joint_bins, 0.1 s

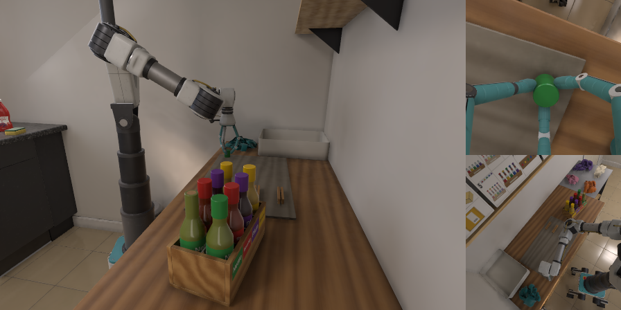R joints 59 17 -86 105 59 -92 25, 469 60 38, 0 0 -100, 50 87 0, 25, tips 0 -16 198, 18 11 199, -16 11 199. Torso joints 487. Base. Camera 301 -1200 427, 15 94 -30, 99 -15 1

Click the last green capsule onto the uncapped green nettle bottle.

129 129 129 130 130 126 129 15 128 128 128 128 128 128 128 128 128 128 128 128 128
